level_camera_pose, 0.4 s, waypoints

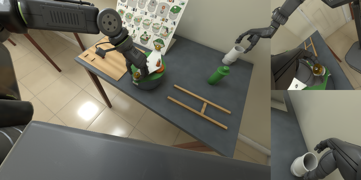R 553 376 478, 0 100 0, -3 0 100, 63, tips 13 2 104, 20 77 106, 5 77 105, -9 33 55, -18 33 50. L 3 354 276, -2 100 1, -90 -2 43, 32, tips 13 -17 104, 20 -62 105, 5 -62 105, -8 -34 53, -18 -33 48. Base. Head 10 60. Camera 487, 0 87 50, 100 0 0
R638594369500600500497500600063t500500500i500500500m500500500r500500500l500500500 L501589319498600501410498543032t500500500i500500500m500500500r500500500l500500500 B500500500 E500500

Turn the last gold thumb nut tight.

Ri501500500 L501588319501600500402501521007t502478494i499511497m500511496
